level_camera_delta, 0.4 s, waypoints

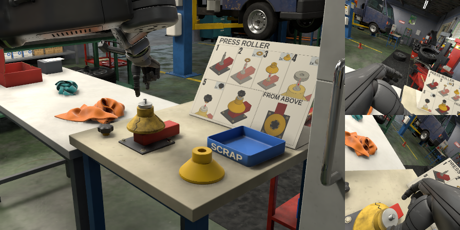R -86 264 999, -1 100 3, 31 -3 95, 38, tips 13 5 104, 13 74 105, 5 36 62, -8 33 55, -18 33 50. L -313 54 1191, 84 47 -28, -33 3 -94, 81, tips 13 10 103, 18 -89 104, 3 -89 105, -11 -90 102, -24 -88 86. Base. Camera 427, 0 32 95, 100 1 0

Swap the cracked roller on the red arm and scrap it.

R503540498496501500501t500500500i500500500m500500500r500500499l500500500 L500500500500500500500 B500500500
